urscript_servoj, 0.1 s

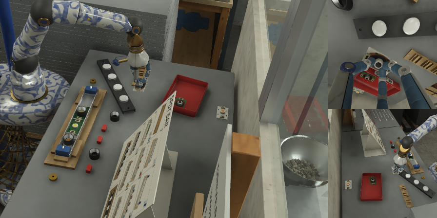R joints 45 27 60 95 -29 64 -63, 547 -12 94, 16 -2 -99, 10 99 -1, 13, tips 0 -27 147, 5 5 147, -7 4 146. Torso joints 408. Base. Camera 653 -1353 1110, 0 76 -65, 99 8 10
servoj([0.7916, 0.4731, 1.0476, 1.6591, -0.5106, 1.1175, -1.0932])
rq_move(232)
set_thumb([0.000, -0.027, 0.147])
set_index([0.005, 0.005, 0.147])
set_middle([-0.007, 0.004, 0.146])
set_torso([0.408])
set_base([0.000, 0.000, 0.0000])

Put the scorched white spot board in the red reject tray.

servoj([0.6186, 0.5836, 0.9664, 1.4993, -0.6050, 1.1329, -1.0235])
rq_move(255)
set_thumb([0.000, -0.016, 0.144])
set_index([-0.004, -0.003, 0.140])
set_middle([0.002, -0.001, 0.141])
set_base([0.000, 0.000, 0.0001])
